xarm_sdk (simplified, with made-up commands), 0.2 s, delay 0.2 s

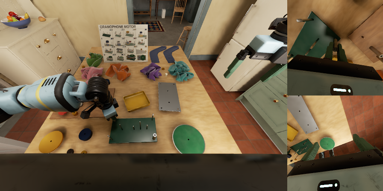R 440 -362 309, -1 -1 -100, -17 -99 1, 110. L 398 161 73, 0 0 -100, 85 53 0, 14. Base. Head 0 52. Camera 176 0 533, 62 0 -79, 0 -100 0
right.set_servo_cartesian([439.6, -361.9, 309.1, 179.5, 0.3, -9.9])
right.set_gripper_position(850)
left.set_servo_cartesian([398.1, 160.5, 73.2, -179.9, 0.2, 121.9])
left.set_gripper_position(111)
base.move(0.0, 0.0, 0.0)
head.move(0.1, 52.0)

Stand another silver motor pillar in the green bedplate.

right.set_servo_cartesian([439.8, -362.2, 309.1, 179.5, 0.3, -9.9])
left.set_servo_cartesian([399.0, 159.6, 58.6, -179.9, 0.3, 122.0])
left.set_gripper_position(78)
base.move(-0.1, -0.2, 0.0)
